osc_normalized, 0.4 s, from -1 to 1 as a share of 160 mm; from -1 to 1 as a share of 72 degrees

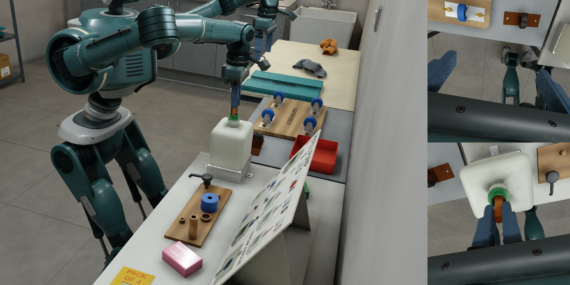R 430 22 242, 2 0 -100, 9 -100 0, 11. L 417 307 333, 0 0 -100, 0 -100 0, 110. Base. Camera 811 -1091 707, -33 83 -46, 91 40 7

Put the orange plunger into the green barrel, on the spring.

[0.000, 0.000, -0.044, 0.000, 0.000, 0.000, 0.88, 0.000, 0.000, 0.000, 0.000, 0.000, 0.000, -1.00, 0.000, 0.000, 0.000]
